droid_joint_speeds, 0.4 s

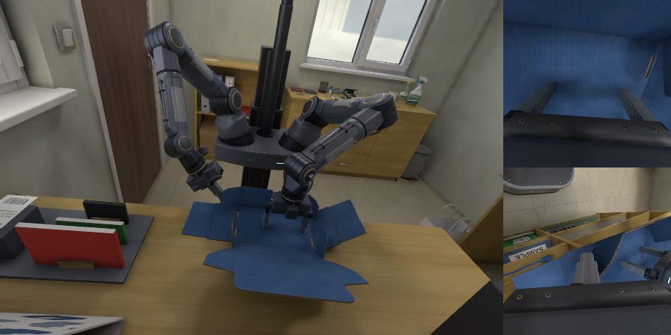R joints 27 39 12 109 18 38 -30, 428 -171 42, 3 63 -78, 5 78 63, 0. L joints 5 67 38 82 -63 65 56, 520 35 15, 0 0 -100, 3 100 0, 109. Torso joints 484. Base. Camera 1058 -146 560, -85 8 -53, 2 99 12

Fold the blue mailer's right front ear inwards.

[-0.79, -0.03, -0.32, -0.13, -0.27, -0.09, 0.77, 1.00, 0.00, 0.00, 0.00, 0.00, 0.00, 0.00, 0.00, 0.00, 0.000, 0.000, 0.000, 0.000]
